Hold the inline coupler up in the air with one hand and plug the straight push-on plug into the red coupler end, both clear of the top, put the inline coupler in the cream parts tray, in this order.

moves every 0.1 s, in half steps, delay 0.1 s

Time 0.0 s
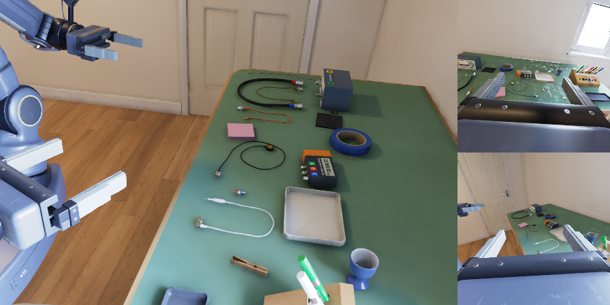C533 R459575352555507583583501445110e364527319 L446580472596507472472493404110e370524434

hold
R501504506496498501500 L502502496504502499500
R506510517490498503500 L509506491508508497500
R512518530483496506500 L518512484515514496500
R517526542476492511460 L527518479523520495460
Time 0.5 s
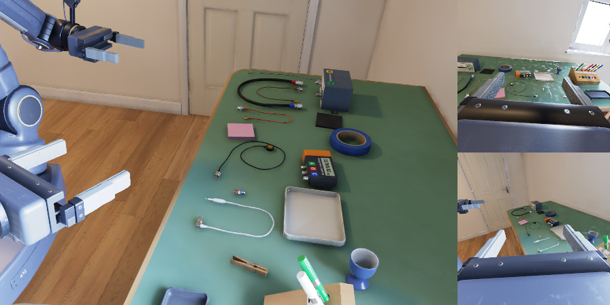C533 R460577354554512583584500446110e364527319 L447581471595507469469498405110e370524436

R518532547470490512460 L531520476527522495460
R520534549468492512460 L532522472529524494460
R520532549468492514460 L530522472527524493460
R520534551468490514466 L530522474527524493466
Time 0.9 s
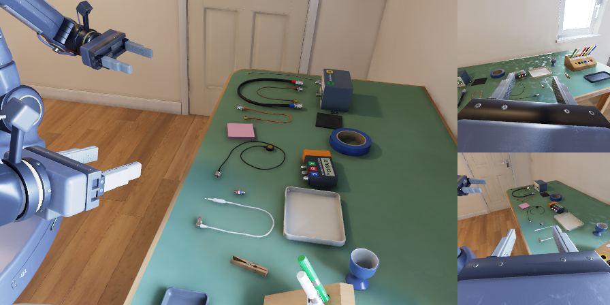C533 R464584364546534582588497452070e367527317 L454586465589511455454518413070e371523446

R520534549468490514500 L532522472529524494500
R518532547468492512500 L532522474529522494500
R518532547468492512500 L530524474529522494500
R520532549468490512500 L530524474529524494500
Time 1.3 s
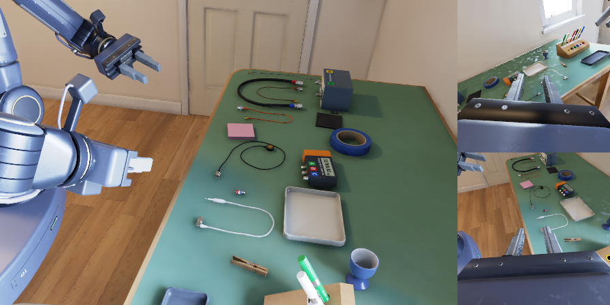C533 R468591375536557574591495459036e376528314 L461591459580518443441537428036e373524456

R520532547468490512500 L530522474527524493500
R519530543468492512500 L530522474527524493500
R514526536472494511500 L530524474529524494500
R509518527481496508500 L529524475529522494500
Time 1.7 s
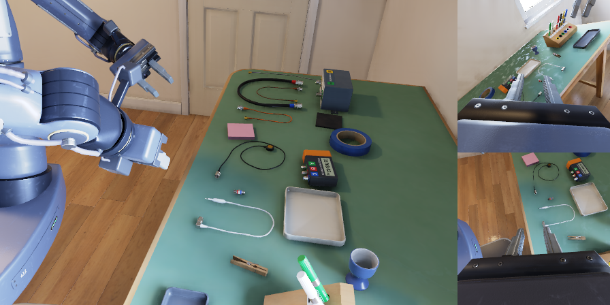C533 R473598385525576560594495467036e391529314 L468596454570527434432554450036e377525465

R504510515489496505500 L527522475529522494500
R501504504496498501500 L527522475527524493500
L527522475527524493500
L529524475529524494500
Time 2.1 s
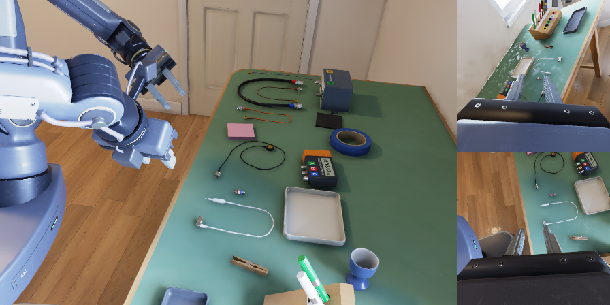C533 R474600388522581555595495469036e398530316 L475602448559539429428565475036e382527472

L529524475529524494500
L529524477529522494500
L529522477527522493500
R496498499 L529522477529524494500
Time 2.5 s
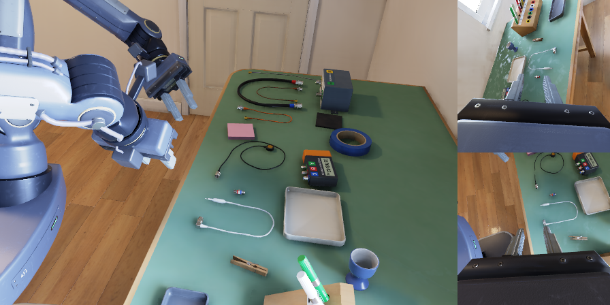C533 R474600388522580555595495469036e398530316 L482607444549551430429571502036e389531479

L529524477529522494500
L529524477529522494500
L529524479529524494500
L531524480529524494500
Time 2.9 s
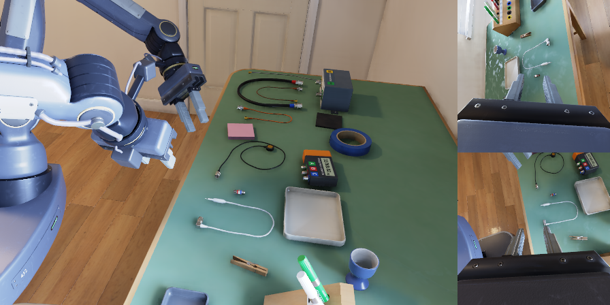C533 R474600388522580555595495469036e398529316 L489613439539564434435570529036e397534483

L531524480529524494500
L529522479527522493500
L531522478529524494500
L531522480529524494500
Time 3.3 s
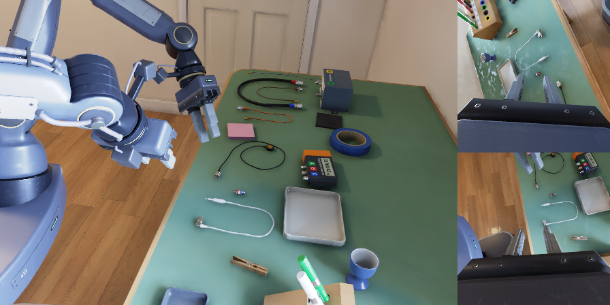C533 R474600388522580555595495469036e398529316 L496618435531576442446564555036e408537483

L531522480527522493500
L531522482527522493500
L531522482529524494500
L533522480529524492500
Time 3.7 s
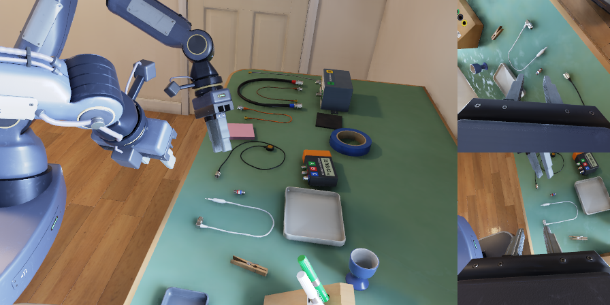C533 R474600388522580555595495469036e398529316 L503623430526585454460552575036e418540479

L531524482529524492500e546518474
L528524485529524494500
L524524489529524494500
L517524492527522493500
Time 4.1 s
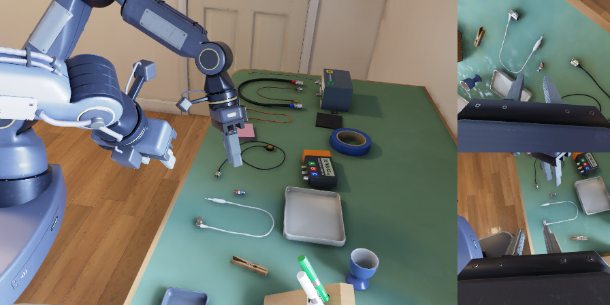C533 R474600388522580555595495469036e397530316 L510629427523592469478536591036e428544473

L513526494527522493500
L513528496527522491500
L512528498529524492500
L512526498527522493500
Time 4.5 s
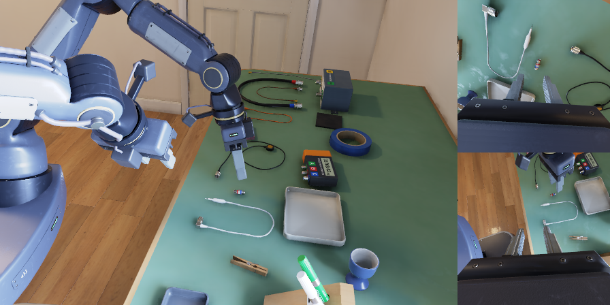C533 R474600388522580555595495469036e397530316 L513635426524596485496517598036e434545466

L510522497523520495500
L506516497517514496500
L502508498510508497500
hold
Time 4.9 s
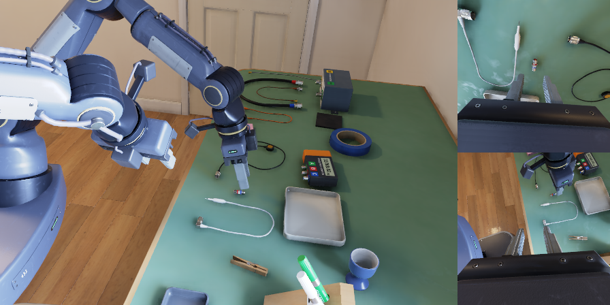C533 R474600388522580555595495469036e397530316 L516640425525597496509501600036e438547460

hold
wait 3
R496498499
hold
L496498501
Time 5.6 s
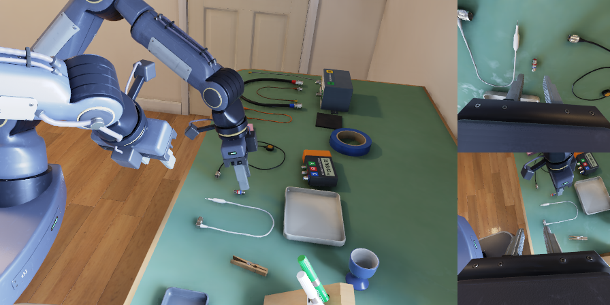C533 R474600388522580555595495469036e397530316 L516640425526597497509500600036e439547459

hold
hold
L500510498500502500483
L502522496500504500500
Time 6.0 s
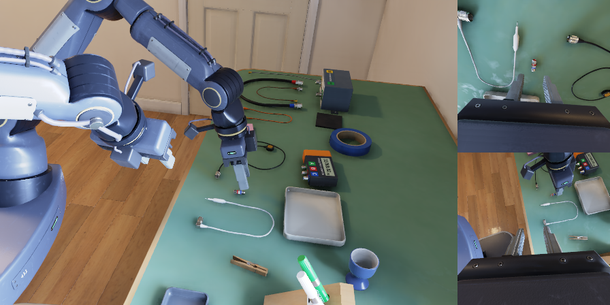C533 R474600388522580555595495469036e397529316 L515640425526597497509500600036e438547459

L504532499502506500500
L502532498
L500526498500504498500
L498514500
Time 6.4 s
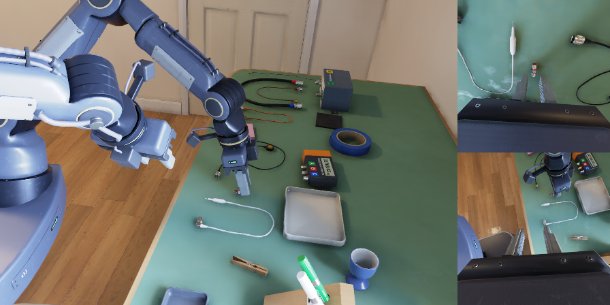C533 R474600388522580555595495469036e397529316 L517646425525597497513500599019e441550459

L498506500
hold
L498500500
L498500500500500500481
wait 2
